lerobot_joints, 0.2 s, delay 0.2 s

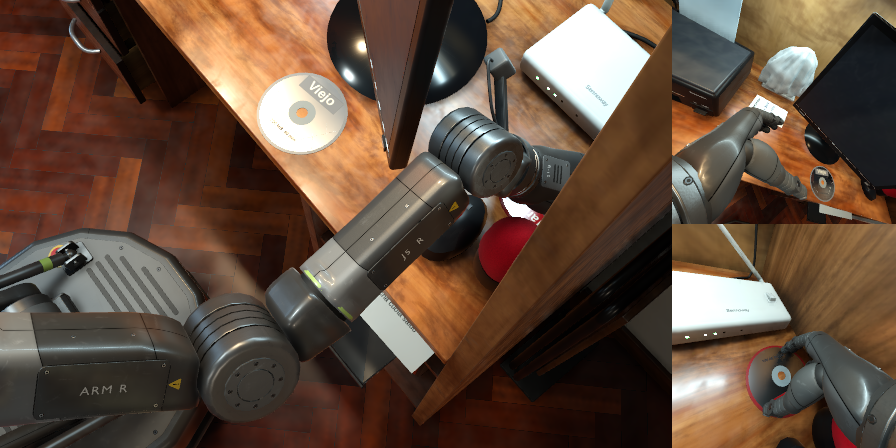R joints 54 28 -24 58 13 -67 56, 685 -402 805, 16 12 -98, 70 -72 3, 90, tips 15 -5 124, 23 94 127, 7 106 124, -10 41 60, -22 41 54. L joints 51 54 -30 126 59 -72 107, 490 152 1038, 22 -82 -53, -87 -41 28, 96, tips 15 12 123, 21 -106 124, 4 -106 125, -13 -107 122, -28 -104 102. Torso joints 251. Camera 296 -531 1658, 17 28 -94, 78 -62 -4
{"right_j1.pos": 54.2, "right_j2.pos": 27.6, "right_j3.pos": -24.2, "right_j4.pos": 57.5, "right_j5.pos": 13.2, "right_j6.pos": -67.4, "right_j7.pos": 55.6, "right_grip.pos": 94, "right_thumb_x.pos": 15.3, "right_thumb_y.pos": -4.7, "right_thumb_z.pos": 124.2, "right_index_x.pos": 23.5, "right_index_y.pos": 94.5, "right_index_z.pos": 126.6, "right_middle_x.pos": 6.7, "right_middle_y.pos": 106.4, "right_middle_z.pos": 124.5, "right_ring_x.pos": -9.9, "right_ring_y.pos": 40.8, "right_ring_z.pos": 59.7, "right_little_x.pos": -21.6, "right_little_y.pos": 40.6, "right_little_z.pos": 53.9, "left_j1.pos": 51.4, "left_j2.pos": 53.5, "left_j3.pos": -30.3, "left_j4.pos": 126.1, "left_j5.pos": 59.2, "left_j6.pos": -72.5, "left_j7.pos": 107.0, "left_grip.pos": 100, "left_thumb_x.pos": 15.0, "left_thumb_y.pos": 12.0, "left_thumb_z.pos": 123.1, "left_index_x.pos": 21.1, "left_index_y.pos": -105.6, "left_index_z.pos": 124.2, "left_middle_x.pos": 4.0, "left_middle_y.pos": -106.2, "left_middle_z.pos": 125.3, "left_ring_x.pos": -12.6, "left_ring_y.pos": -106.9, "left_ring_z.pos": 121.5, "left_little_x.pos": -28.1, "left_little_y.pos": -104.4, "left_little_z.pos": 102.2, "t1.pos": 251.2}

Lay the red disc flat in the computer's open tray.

{"right_j1.pos": 50.5, "right_j2.pos": 28.6, "right_j3.pos": -23.2, "right_j4.pos": 61.5, "right_j5.pos": 15.9, "right_j6.pos": -63.3, "right_j7.pos": 59.6, "right_grip.pos": 76, "right_thumb_x.pos": 14.8, "right_thumb_y.pos": 9.7, "right_thumb_z.pos": 125.7, "right_index_x.pos": 23.5, "right_index_y.pos": 92.5, "right_index_z.pos": 126.6, "right_middle_x.pos": 6.6, "right_middle_y.pos": 97.2, "right_middle_z.pos": 125.6, "right_ring_x.pos": -9.9, "right_ring_y.pos": 42.2, "right_ring_z.pos": 56.9, "right_little_x.pos": -21.5, "right_little_y.pos": 41.6, "right_little_z.pos": 51.8, "left_j1.pos": 51.4, "left_j2.pos": 53.5, "left_j3.pos": -30.4, "left_j4.pos": 126.0, "left_j5.pos": 59.2, "left_j6.pos": -72.5, "left_j7.pos": 106.9, "left_grip.pos": 100, "left_thumb_x.pos": 15.0, "left_thumb_y.pos": 11.9, "left_thumb_z.pos": 123.1, "left_index_x.pos": 21.1, "left_index_y.pos": -105.6, "left_index_z.pos": 124.2, "left_middle_x.pos": 4.0, "left_middle_y.pos": -106.2, "left_middle_z.pos": 125.3, "left_ring_x.pos": -12.6, "left_ring_y.pos": -106.9, "left_ring_z.pos": 121.5, "left_little_x.pos": -28.2, "left_little_y.pos": -104.4, "left_little_z.pos": 102.2, "t1.pos": 251.2}
